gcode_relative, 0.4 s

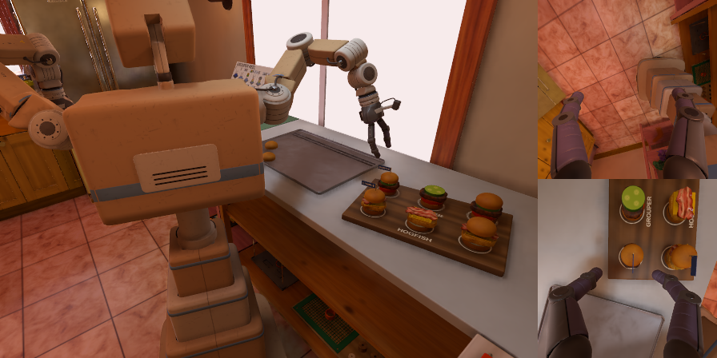R -30 -621 165, -31 -23 -92, -59 80 0, 73, tips 0 -45 146, 0 45 146. L 330 369 210, 0 0 -100, 0 -100 0, 126, tips 0 75 146, 0 -74 147. Base. Camera -811 -58 572, 85 -20 -49, -26 -97 -5

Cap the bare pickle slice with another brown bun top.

T1 G91 G1 X93.9 Y15.1 Z-8.4 A0.0 B-0.3 C1.9 S73.8
T2 G91 G1 X-0.1 Y0.4 Z-0.1
